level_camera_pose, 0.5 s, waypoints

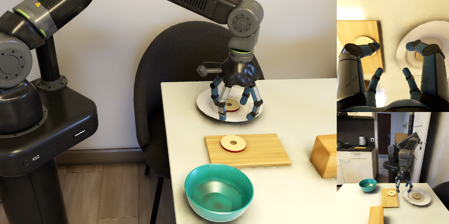R 184 543 823, 0 100 0, 65 0 76, 83, tips 0 -50 146, 49 0 146, 0 50 146, -49 0 146. Camera 615, 1 56 83, 100 -1 0
R546636456500600500565500576083t500500500i500500500m500500500r500500500

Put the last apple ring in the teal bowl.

R544640435500600500565500576083
